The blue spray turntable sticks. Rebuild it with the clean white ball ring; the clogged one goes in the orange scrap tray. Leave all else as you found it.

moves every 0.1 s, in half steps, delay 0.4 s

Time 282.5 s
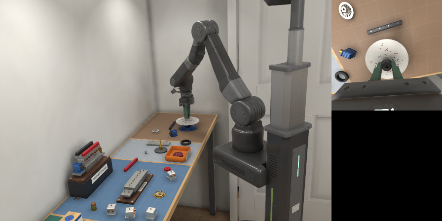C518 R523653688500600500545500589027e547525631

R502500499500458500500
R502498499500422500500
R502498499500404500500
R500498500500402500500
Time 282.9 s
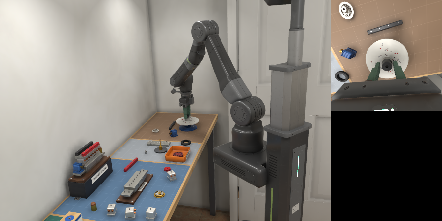C518 R523653687500600499545500589037e547525631

R499500498501402502500
R501500497501402502500
R502498499500402500500
R502498499500402500500
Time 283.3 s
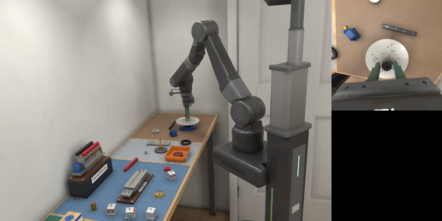C518 R523653688501600500487501599037e547525631

R501498497500400500500
R501498497500400500500
R502498499500402500500
R502500499500402500500
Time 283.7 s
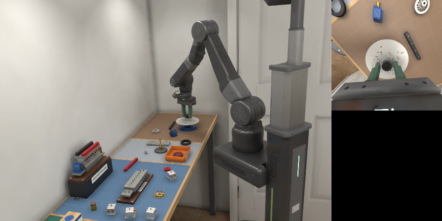C518 R523653688500600500423500564037e547525631

R500500500500402500500
R499498498500402500500
R501498497500402500500
R502498499500402500500
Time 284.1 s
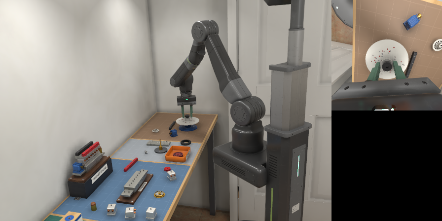C518 R523653688500600500400500493037e547525631

R502500499500402500500
R501500497500402500500
R501498497500400500500
R500498500500408500500
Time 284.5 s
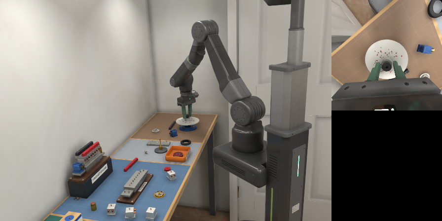C518 R523653687500600500432500426037e547525631

R500498500501444502500
hold
R501498497500498500500
hold
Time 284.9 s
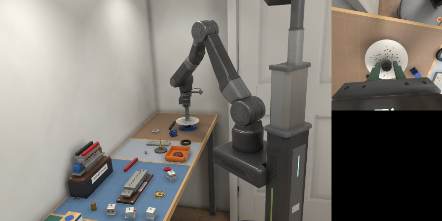C518 R523653687500600500501500400037e547525631

R502500499502500499463
hold
R501498497500500500500
hold
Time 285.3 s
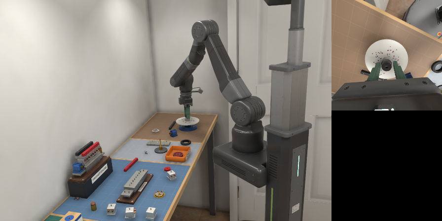C518 R523653688500600500517500402037e547525631

hold
hold
R501498497500508500500
R501498497500546500500
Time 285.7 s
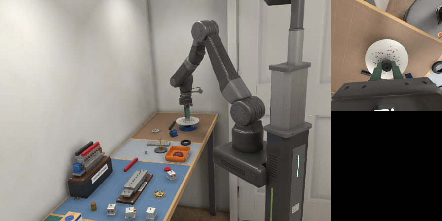C518 R523654688500600500517500402027e547525631

R501498497500586500500
R501498497500604500500
R501498497500606500500
R502498499500606500500
R502498499500608500500
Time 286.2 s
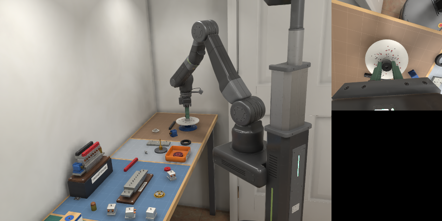C518 R523654688500600500493500400027e547525631

R502498499500608500500
R502498499500608500500
R502498499500608500500
R502498499500602500500
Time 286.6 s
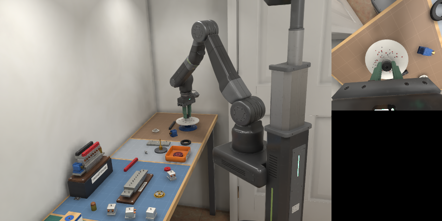C518 R523654687500600500423500437027e547525631

R502498499500578500500
R502498499500554500500
R502498499500544500500
R502498499500542500500
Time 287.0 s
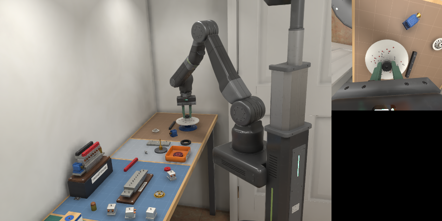C518 R523654687500600500401500514027e547525631

R502498499500540500500
R502498499500540500500
R502498499500542500500
R502498499500540500500
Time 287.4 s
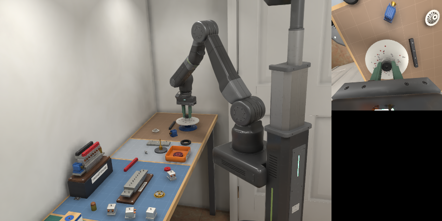C518 R522654687500600500413500550027e547525631

R501498497500530500500
R501498497500520500500
R501498497500514500500
R502498499500514500500
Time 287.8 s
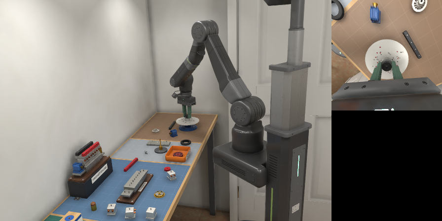C518 R523654688500600500436500577027e547526632

R502498499500514500500
R502498499500516500500
R501498497500526500500
R501498497500536500500
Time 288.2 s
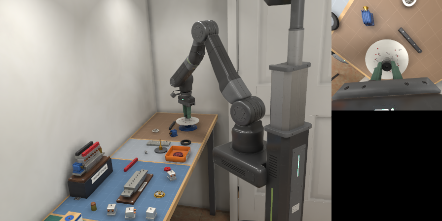C518 R523654688500600500448500585025e547525631

R502498499500500500500
R502498499
hold
hold
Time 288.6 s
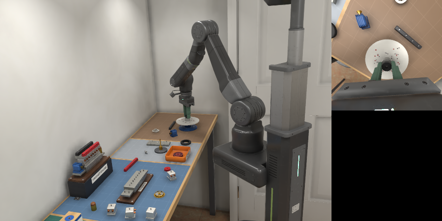C518 R522654688500600500461500592026e547525631

hold
R502498499500498500540
R502498499500498500540
R501498497500500500540
R501498497500500500540
R502500499500498500522
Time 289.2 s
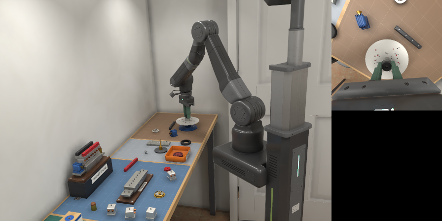C518 R523654688500600499459501591025e547526632

R500500500
hold
R501492497
R501482497
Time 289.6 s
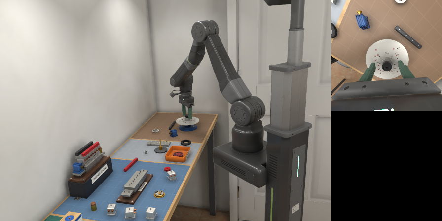C518 R523654687500600499459501591067e547525631

R502466499
R502448499
R507432489
R515424476502500499500
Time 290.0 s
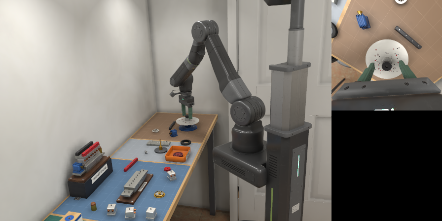C518 R523653688500600499458501591070e547525631

R520430466
R523444461
R521462468
R516476478
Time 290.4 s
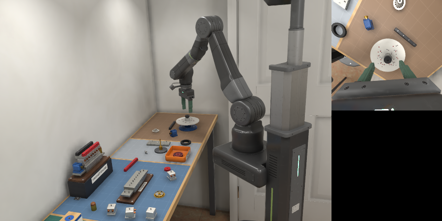C518 R523640686500600500458500591070e552521626

R508488487
R504496494
hold
hold
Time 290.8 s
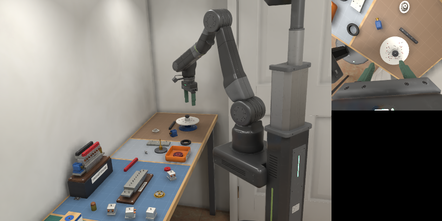C518 R528629679500600500458500591070e560514615

hold
hold
hold
hold
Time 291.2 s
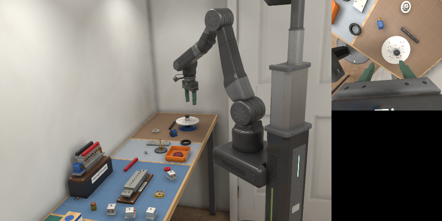C518 R529629678500600500458500591070e561513613

hold
hold
hold
hold
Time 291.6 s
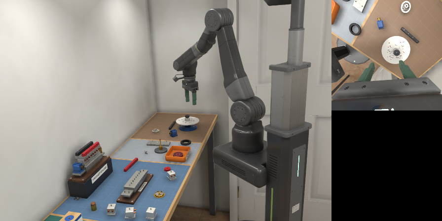C518 R529629678500600500458500591070e561513613

hold
hold
hold
hold
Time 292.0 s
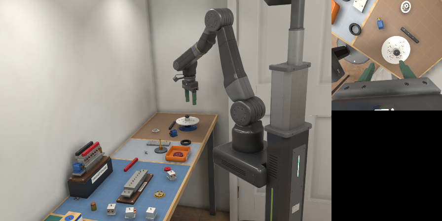C518 R529629678500600500458500591070e561513613

done
